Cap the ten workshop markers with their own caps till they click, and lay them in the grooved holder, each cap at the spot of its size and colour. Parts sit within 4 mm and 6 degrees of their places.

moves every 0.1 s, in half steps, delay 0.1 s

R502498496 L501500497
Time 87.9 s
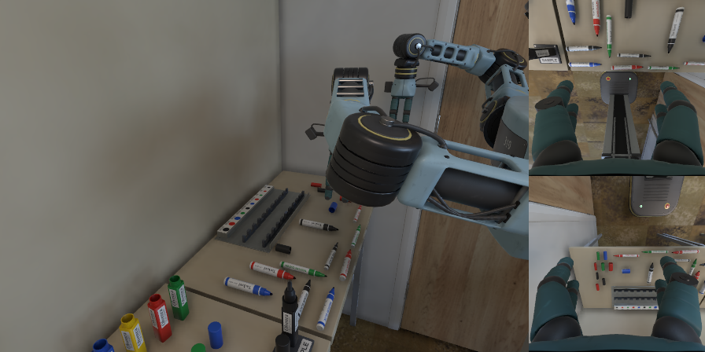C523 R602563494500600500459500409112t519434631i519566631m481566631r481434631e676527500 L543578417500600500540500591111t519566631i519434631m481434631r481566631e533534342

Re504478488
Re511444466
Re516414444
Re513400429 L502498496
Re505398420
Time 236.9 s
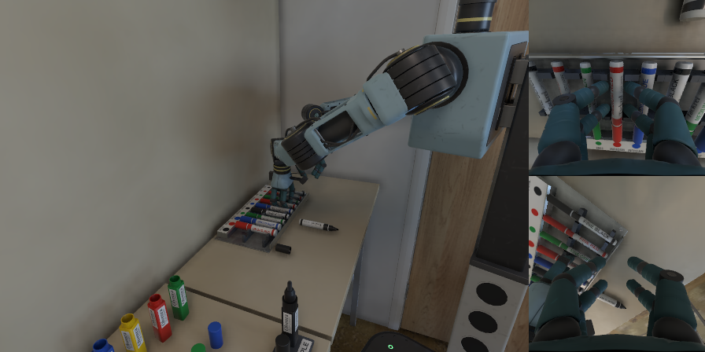C523 R537616522496599490598506518028t519478631i519522631m481522631r481478631e614548535 L511637504501600508457507410018t519516629i519481631m481482631r481517630e523558428

L499446491t500510502r500509500
L500430488500504500500t500506501i500496500m500495500r500506500
L500438478500522500500t500502501i500497500r500502500
L500458464499546503500
L497478445499578506500
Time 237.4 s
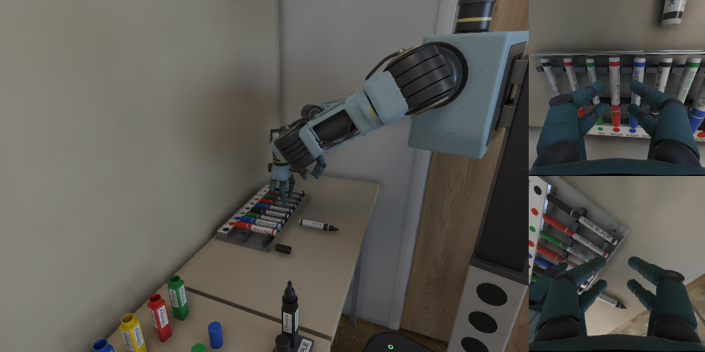C523 R537616521496599490598506518029t519478631i519523631m481523631r481477631e614548535 L511628503501600508455508411031t519524631i519477631m481477631r481524631e518556424

L495488427498604508500
L494490415498624508500
L494490408497632509500
R501498494500498500500 L494492408497634507500
R502498484501492502500 L494494408496634508500
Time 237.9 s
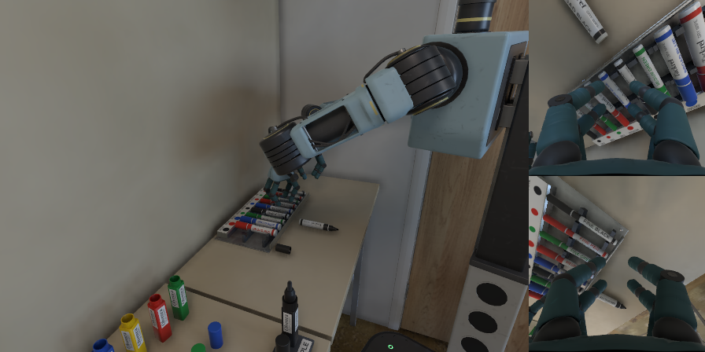C523 R537616521496599490598506518029t519478631i519523631m481523631r481477631e614548535 L510625489501600507408503461031t519524631i519476631m481476631r481524631e510553410

R500498450504472502500 L494500408496636505500
R500502409508450502500 L494502408497636507500
R500514361511424502500 L494504408496636505500
R499530331513406501500e442524445 L495508405496634505500
R499546314513396501500 L495512405496634505500
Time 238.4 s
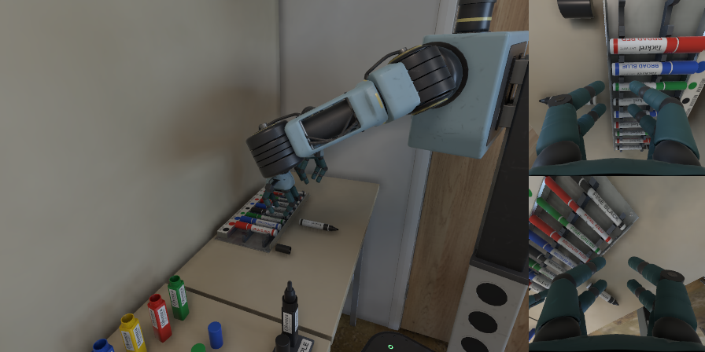C523 R536617510497600493591506540029t519478631i519523631m481523631r481477631e611549532 L508624471501600504415498552031t519524631i519476631m481476631r481524631e505548395

R500556318512396500500 L494514408497634502500
R501554349509414499500 L494514411497636502500
R500548387506436498500 L495516412497634502500
R500530435503464501500 L498516420497622502500e499472448
R504516469500482500500 L499512433497602502500
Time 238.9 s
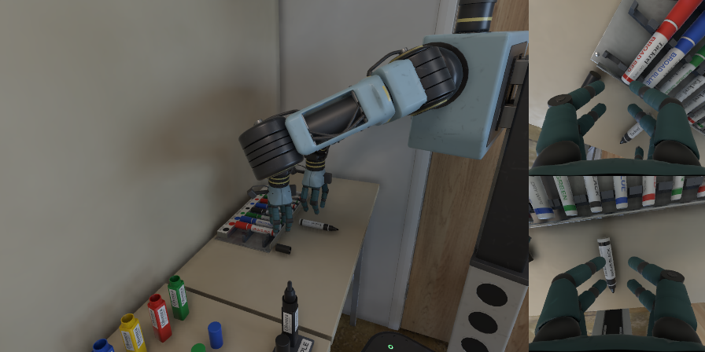C523 R536627477500600500548500588029t519478631i519523631m481523631r481477631e598554517 L507627452500600501492499600031t519524631i519476631m481476631r481524631e503543381

L501508454497570499500
L500504474497542499500
hold
L501500494
hold
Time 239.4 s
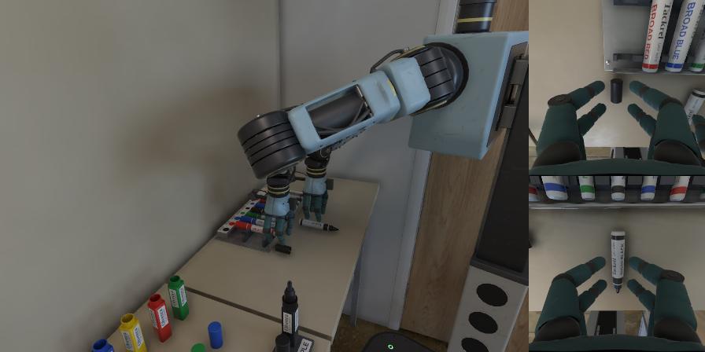C523 R536629473500600500541500591029t519478631i519523631m481523631r481477631e597554514 L506629443501600500541500591031t519524631i519476631m481476631r481524631e503539375

hold
L503498501
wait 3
R504498502
hold
hold
